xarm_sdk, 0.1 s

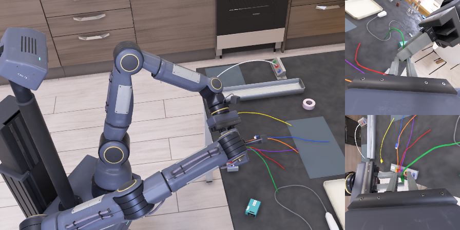R 477 352 141, -13 64 -76, 63 -54 -56, 22. L 456 358 128, 63 -54 -56, -44 -84 31, 18. Camera 790 -529 1204, -39 61 -69, 88 48 -7
right.set_servo_cartesian([477.1, 351.6, 140.7, -143.6, -19.1, 35.7])
right.set_gripper_position(174)
left.set_servo_cartesian([456.5, 357.6, 128.1, 150.9, -49.9, -4.4])
left.set_gripper_position(138)

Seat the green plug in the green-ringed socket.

right.set_servo_cartesian([477.2, 351.1, 141.0, -143.5, -19.3, 35.7])
right.set_gripper_position(4)
left.set_servo_cartesian([456.5, 357.6, 128.2, 150.9, -49.9, -4.4])
left.set_gripper_position(0)
